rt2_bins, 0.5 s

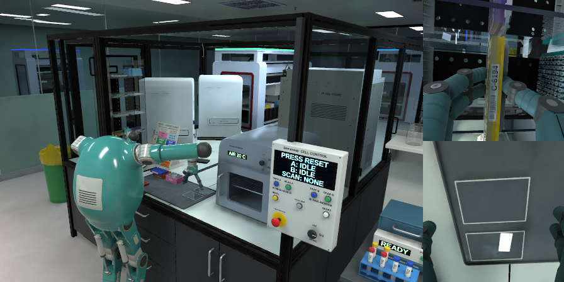R 345 -373 91, 5 -1 -100, 33 94 0, 126, tips 0 -80 143, 12 79 144, -12 78 144. L 531 298 347, 62 78 -11, -3 -12 -99, 11, tips 0 14 145, 12 -14 146, -12 -15 146. Base. Camera -1442 -1201 938, 90 35 -26, 37 -93 1

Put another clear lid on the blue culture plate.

0 121 109 91 131 137 129 12 128 135 131 128 124 130 128 123 130 127 126 126 128 128 128 215 128 144 133 128 113 133 128 113 133 128 128 128
